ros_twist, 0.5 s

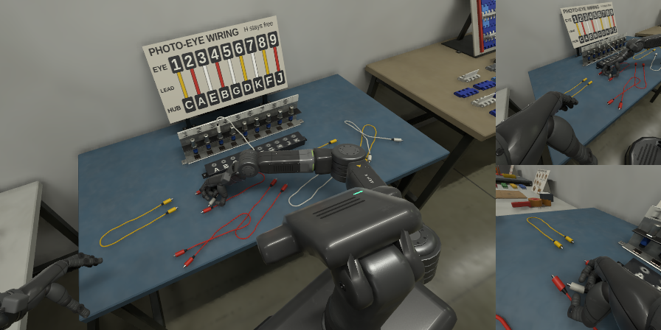R 563 -33 -3, -19 43 -88, 92 40 0, 13, tips 18 27 106, 17 67 108, 6 44 74, -10 41 66, -21 39 59. L 431 349 162, -21 -42 -88, -89 45 0, 96, tips 15 12 123, 21 -106 124, 4 -106 125, -13 -107 122, -28 -104 102. Base. Camera 27 141 785, 57 -36 -74, -59 -81 -6

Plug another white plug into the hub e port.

right_twist: {linear: {x: 0.000, y: 0.000, z: 0.000}, angular: {x: 0.00, y: 0.00, z: 0.00}}
right_gripper: {position: 0.005}
right_thumb: {thumb_x: 0.001, thumb_y: 0.010, thumb_z: 0.001}
right_index: {index_x: 0.002, index_y: -0.014, index_z: 0.000}
right_middle: {middle_x: 0.000, middle_y: 0.000, middle_z: 0.000}
right_ring: {ring_x: 0.000, ring_y: 0.000, ring_z: 0.000}
right_little: {little_x: 0.000, little_y: 0.000, little_z: 0.000}
left_twist: {linear: {x: 0.000, y: 0.000, z: 0.000}, angular: {x: 0.00, y: 0.00, z: 0.00}}
left_gripper: {position: 0.096}
left_thumb: {thumb_x: 0.000, thumb_y: 0.000, thumb_z: 0.000}
left_index: {index_x: 0.000, index_y: 0.000, index_z: 0.000}
left_middle: {middle_x: 0.000, middle_y: 0.000, middle_z: 0.000}
left_ring: {ring_x: 0.000, ring_y: 0.000, ring_z: 0.000}
left_little: {little_x: 0.000, little_y: 0.000, little_z: 0.000}
cmd_vel: {linear: {x: 0.000, y: 0.000}, angular: {z: 0.000}}
